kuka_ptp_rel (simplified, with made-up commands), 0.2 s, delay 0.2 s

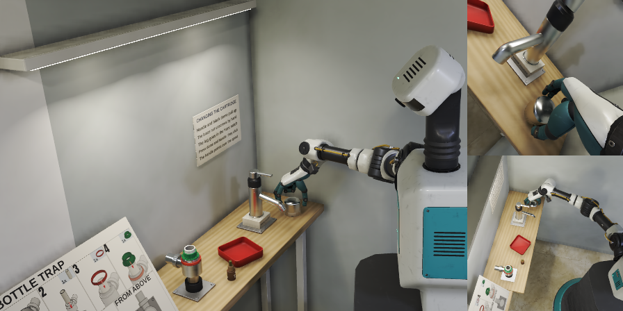R joints 17 65 53 84 -58 -41, 397 -704 844, -1 0 -100, 100 1 -1, 70, tips 15 4 124, 24 89 126, 6 90 126, -10 40 66, -22 39 60. Torso joints 333. Base. Camera 154 1021 1743, 23 -90 -38, -97 -22 -7

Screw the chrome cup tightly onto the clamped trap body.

GRIP(45.9)
SET_thumb({thumb_x 0.0, thumb_y 10.3, thumb_z 0.0})
SET_index({index_x 0.0, index_y -9.2, index_z 0.0})
SET_middle({middle_x 0.0, middle_y -9.8, middle_z 0.0})
